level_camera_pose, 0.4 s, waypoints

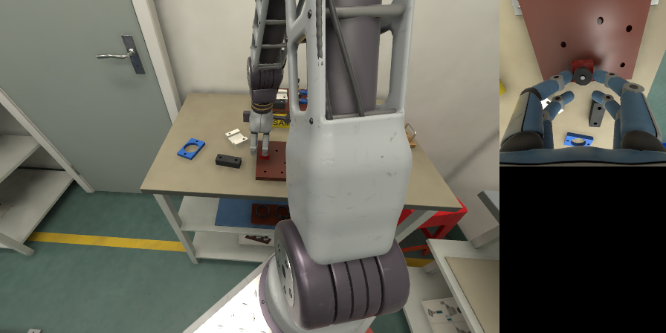R 33 486 529, 0 100 1, -10 1 -99, 29, tips 18 -23 147, 18 23 147, -18 22 146, -18 -23 146. Base. Camera 543, 0 74 67, 100 0 0
R508621382500600501490501401029t500500500i500500500m500500500r500500500 B500500500

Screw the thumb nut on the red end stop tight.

R508621382499600501491501400022t500504500i500495500m500497500r500504500
